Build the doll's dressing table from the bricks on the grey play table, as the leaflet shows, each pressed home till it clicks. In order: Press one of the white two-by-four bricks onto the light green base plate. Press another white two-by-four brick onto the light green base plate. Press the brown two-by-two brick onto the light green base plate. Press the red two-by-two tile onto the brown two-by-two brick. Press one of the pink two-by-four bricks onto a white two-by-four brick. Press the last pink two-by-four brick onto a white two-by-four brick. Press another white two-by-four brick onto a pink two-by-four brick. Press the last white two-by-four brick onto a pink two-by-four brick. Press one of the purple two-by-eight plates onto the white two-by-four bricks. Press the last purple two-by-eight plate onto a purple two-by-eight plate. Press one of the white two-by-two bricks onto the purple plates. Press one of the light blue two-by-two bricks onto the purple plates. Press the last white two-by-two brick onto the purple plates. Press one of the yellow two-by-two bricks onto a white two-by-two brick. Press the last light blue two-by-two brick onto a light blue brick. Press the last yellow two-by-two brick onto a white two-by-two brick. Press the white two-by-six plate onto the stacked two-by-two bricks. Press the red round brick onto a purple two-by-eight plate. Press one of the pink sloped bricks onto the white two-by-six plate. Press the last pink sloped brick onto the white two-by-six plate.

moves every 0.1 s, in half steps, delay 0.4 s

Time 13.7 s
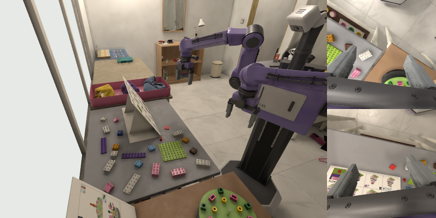C532 R535603496500600500566500425094e610531463 L587611399500600500566500425094e661555358

hold
R500496500 L500496500
R500488500e500488500 L500488500e500488500
R500474500e500474500 L500474500e500474500
R500458500e500458500 L500458500e500458500
R502444500e502448500 L502444500e502446500
R502434500e504442502 L502434500e502440502
R500432500e504442502 L502432500e502438502
R500438500e500442502 L500438500e500442500
R500440500e500442500 L500440500e500442500
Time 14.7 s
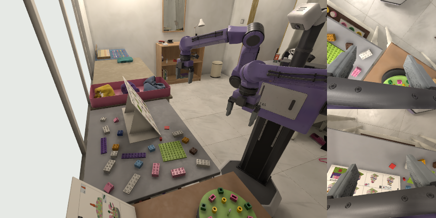C532 R535600496500600500566500425094e610528463 L587608399500600500566500425094e661552358

R500442500e500442500 L498442500e500442500
R500444500e500442500 L500444500e500442500
R500444500e500442500 L500444500e500444500
R502444500e500444500 L500444500e500444500
R500444500e500444500 L500444500e500444500
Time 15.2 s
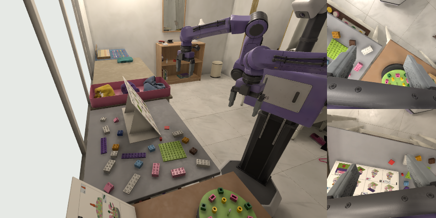C532 R535587496500600500566500425094e611517463 L587595399500600500566500425094e661540359

R500442500e500444500 L500442500e500444500
R500442500e500444500 L500444500e500444500
R500444500e500444500 L500444500e500444500
R502446500e500444500 L500446500e500444500
R500448500e498444498 L500448500e500446498
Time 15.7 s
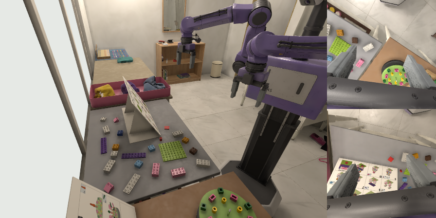C532 R535576496500600500566500425094e611506463 L587584399500600500566500425094e661529359

R500456500e496444498 L500454500e498448496
R500468500e496456498 L500468500e498460496
R500482500
hold
hold
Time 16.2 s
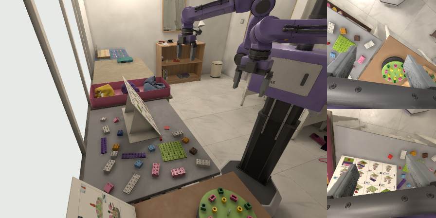C532 R535565496500600500566500425094e611495463 L587573399500600500566500425094e661518359

hold
hold
L500498498500500502500
L495500493497500506500
L485504488495498511500
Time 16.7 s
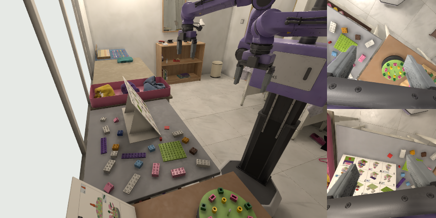C532 R535561496500600500566500425094e610489463 L587569399500600500566500425094e661513358

L476508483492498517500e508494497
L468510480491498523500e510492497
L461508475490498529500e515490496
L453506472490498535500e519490492
L447504471491500541500e521488491
L443502473492502547500e526488489
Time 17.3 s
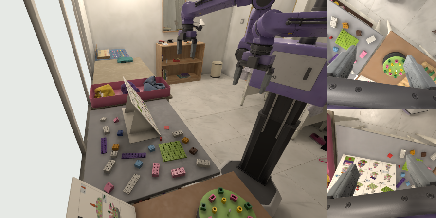C532 R535561496500600500566500425094e610489463 L585570397494600497567502426094e661513358

L438498478494504552500e527486489
L439492485497506556500e531486490
L440486497501510559500e532486488
L445480507507516559500e536486486
L453474520513522560500e536488486
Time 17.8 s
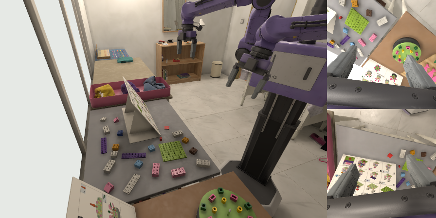C532 R535561496500600500566500425094e610489463 L575571392469594491565514425094e665511357

L465470536519528557500e538488486
L482470552526534553500e540488487
L502472569530542548500e540488487
L526474584533548540500e542490485
L549476591536556533500e542490485
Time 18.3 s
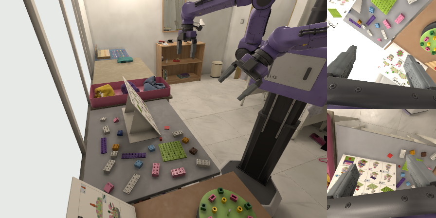C532 R535561496500600500566500425094e610489463 L563568392434575498548539421094e671508354

L572478589531564526500e544490487
L588484575522570519500e546488489
L597498548505574513500e547488494
L603518518488572503500e544486499
L604542488471566492500e542486501
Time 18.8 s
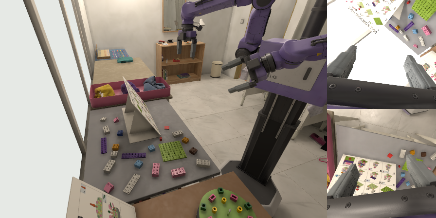C532 R535561496500600500566500425094e610489463 L566563406420549533508565424094e679506352

L608562461458560483500e540486503
L609578435451552474500e536488502
L610588411444544467500e534488504
L608590388438534462500e532490504
L602586371434524460500e530490504
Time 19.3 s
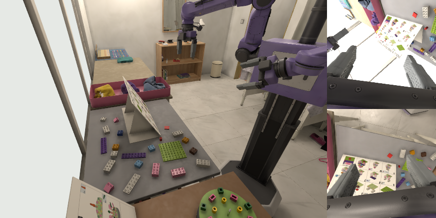C532 R535561496500600500566500425094e610489463 L585564413441547566470563429094e688504350

L596576359434516460500e528492503
L586564353434510462500e526492505
L578550354438504466500e522494505
L567534361441500471500e520494504
L558522372445498475500e518494504
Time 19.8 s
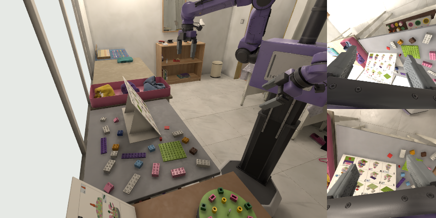C532 R535561496500600500566500425094e610489463 L606581394472580554462542418094e695502350

L548512387452496478500e513496506
L538506406460496483500e509496505
L527502427469496488500e508498503
L518500450479498491500e504498502
L510498471e502498502
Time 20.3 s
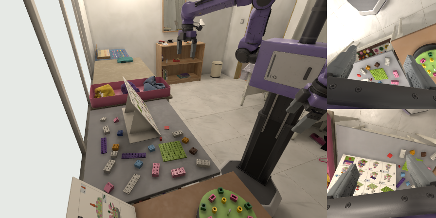C532 R535561496500600500566500425094e610489463 L621590367493598518466515407094e700501350

Le500498502
L500498496496500500500
L500500500
hold
hold
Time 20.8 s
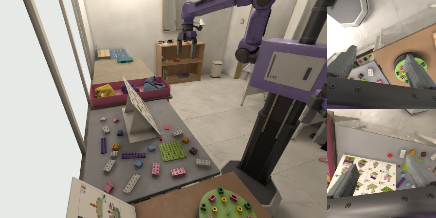C532 R535561496500600500566500425094e610489463 L626590355500600501468501405094e702501351

hold
R500506498500494496500
R498518498503482490500
R496534498504466482500e469498522
R493552495507446475500e453496537
R489568489506424466500e437498553
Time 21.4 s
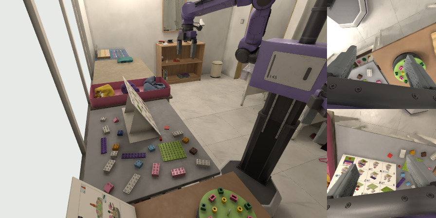C532 R535561496500600500566500425094e610489463 L626590355500600500468500405094e702500351

R484580484503404460500e422504565
R477588475497388457500e410512576
R466590466491374461500e403522587
R455586452482366466500e402532595
R443580443473360473500e403542601
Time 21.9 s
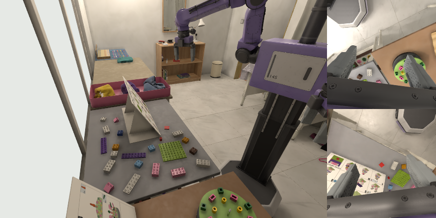C532 R534569495514599506586491449094e604489468 L626590355500600500468500405094e702500351

R430568433468360482500e407552605
R418554428463366491500e415562606
R410538427460374501500e425570606
R405520434460388511500e437574601
R404504444462404517500e450572593
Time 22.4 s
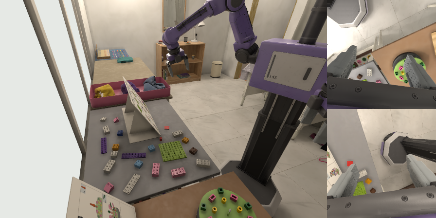C532 R526587487529594518588466534094e585493484 L626590355500600500468500405094e702500351

R408494459465420522500e462568584
R419486472471436523500e471562571
R431486486477452521500e479552558
R448486494484466518500e487540543
R466490498e493526527
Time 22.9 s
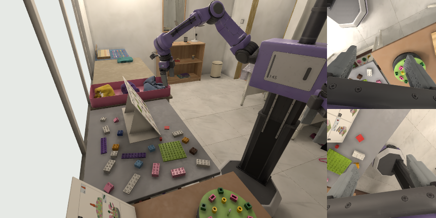C532 R508593474514598511534484593094e570507504 L626590355500600500468500405094e702500351

R484494498495490507500
hold
hold
hold
hold
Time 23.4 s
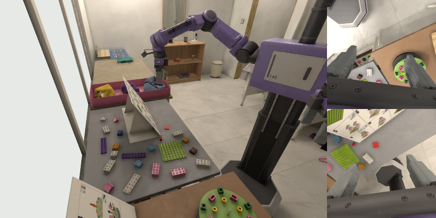C532 R497590471501600500507499600094e565517515 L626590355500600500468500405094e702500351

B500500497
B500500489
B500500479
R500500504 B500500468
B500500458
L498498504 B500500449
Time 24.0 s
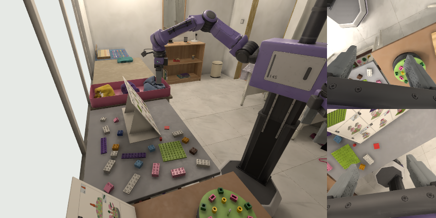C532 R496590471500600500506500600094e565517516 L626590355500600500468500405094e702500351

R500500504 B500500442
L498500502 B500500435
B500500428
R502500502 B500500423
B500500419
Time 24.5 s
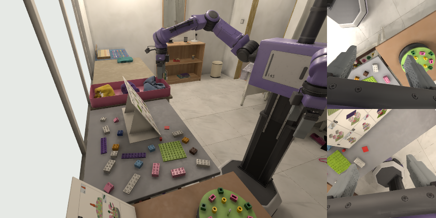C532 R500590493500600500518500598094e573517529 L614590362500600500457500410094e689500349

B500500416
B500500415
B500500415
B500500416
B500500418
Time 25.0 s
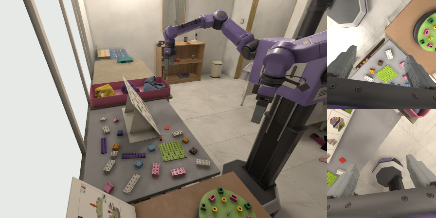C532 R515590537500600500543500590094e596517553 L591590381500600500435500424094e660500350

B500500422
B500500427
B500500433
B500500440
B500500448
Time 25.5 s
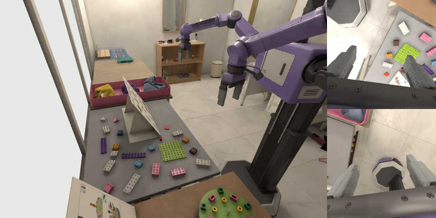C532 R547590582500600500568500573094e628517573 L573590410500600500415500447094e629500359

R499498499 B500500457
B500500467
R497498497 L500500497 B500500477
B500500487
R495500496 L500500494 B502500495
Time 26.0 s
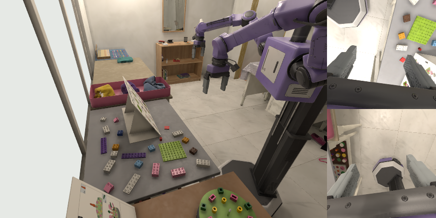C532 R579590609500600500583500556094e657517581 L565590436500600500405500468094e608500373

B507500500
B516500501
B526500501
B536500501
B544500501
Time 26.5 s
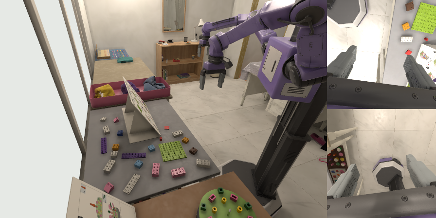C532 R591590615500600500587500549094e666517582 L564590444500600500403500475094e602500378

B552500502
B558500502
B564500502
B568500501
B571500502
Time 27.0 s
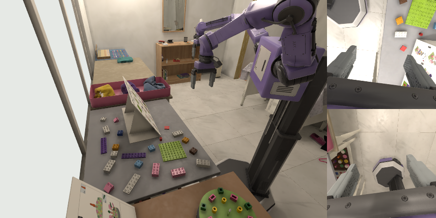C532 R576590619500600500587500550094e651517586 L550590447500600500403500475094e588500381

B573500502
R500500500 L499500502 B573500502
B573500501
B570500502
B567500502
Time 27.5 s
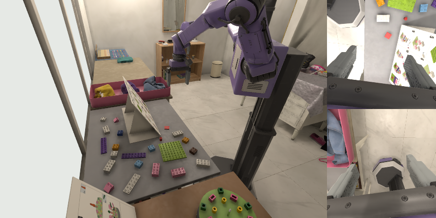C532 R543590627500600500587500550094e619517594 L518590455500600500403500474094e557500390

B562500502
B557500501
B550500501
B543500501
B534500501
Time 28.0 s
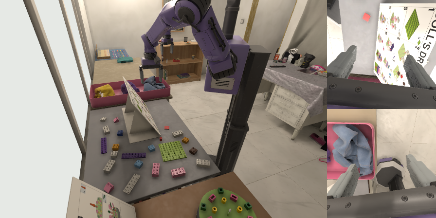C532 R506590636500600500586500551094e582517604 L482590464500600500404500474094e522500399

B525500501
B515500500
hold
hold
B500500500
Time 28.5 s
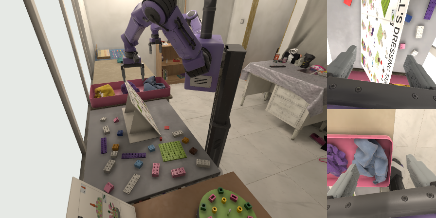C532 R482591642500600500586500551094e558517610 L458590470500600500404500473094e498500405

B500500502
B500500509
B499500518
B499500529
R498498496 L501500496 B498500538
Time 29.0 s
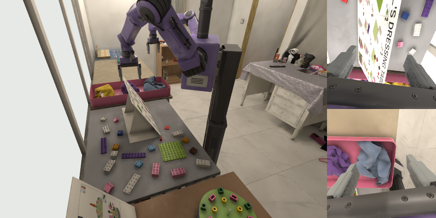C532 R479590643500600500586500551094e554517611 L455590471500600500404500473094e494500406

B498500546
B497500554
L500500497 B497500561
R499500498 B497500568
B497500573
